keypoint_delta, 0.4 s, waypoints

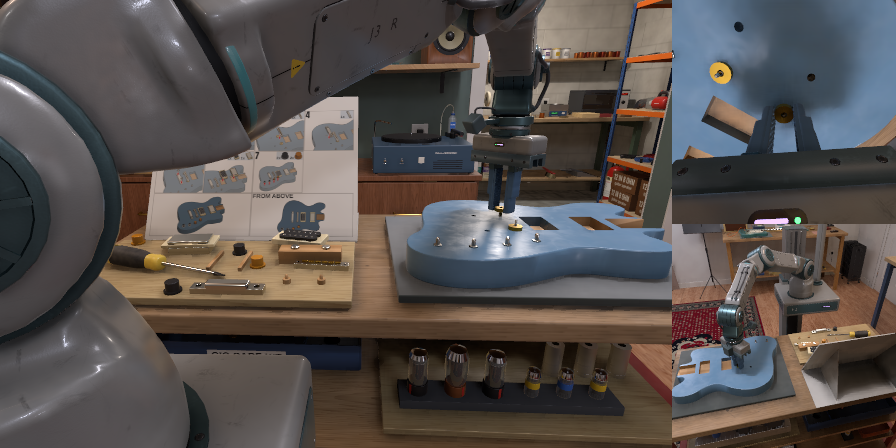R 289 194 683, 0 100 -1, -57 1 82, 19. Camera 1134, -1 31 95, 100 2 0

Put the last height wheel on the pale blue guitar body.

R501505499497500506503499499
